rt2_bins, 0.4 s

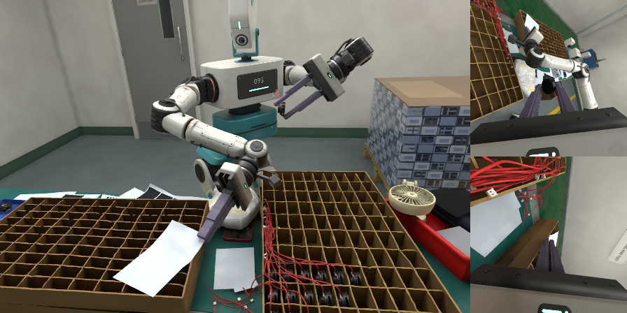R 619 -532 118, 35 -84 -41, 15 -38 91, 2. L 493 -185 313, -35 -77 -54, -47 -36 81, 35. Camera 1130 -766 554, -77 49 -41, 56 83 -6

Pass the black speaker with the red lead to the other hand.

0 132 128 152 133 131 134 245 128 128 128 128 128 128 196
